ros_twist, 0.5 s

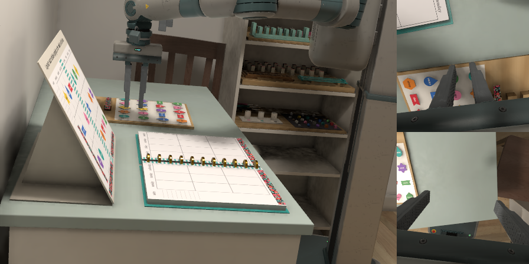R 625 -17 231, 0 0 -100, 0 -100 0, 128. L 620 442 64, -1 0 -100, 97 22 -1, 26. Base. Camera 300 2033 478, 8 -96 -28, -99 -12 11

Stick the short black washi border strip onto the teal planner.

right_twist: {linear: {x: 0.000, y: 0.000, z: 0.000}, angular: {x: 0.00, y: 0.00, z: 0.00}}
right_gripper: {position: 0.128}
left_twist: {linear: {x: 0.143, y: -0.107, z: -0.019}, angular: {x: 0.00, y: 0.00, z: -0.02}}
left_gripper: {position: 0.026}
cmd_vel: {linear: {x: 0.000, y: 0.000}, angular: {z: 0.000}}
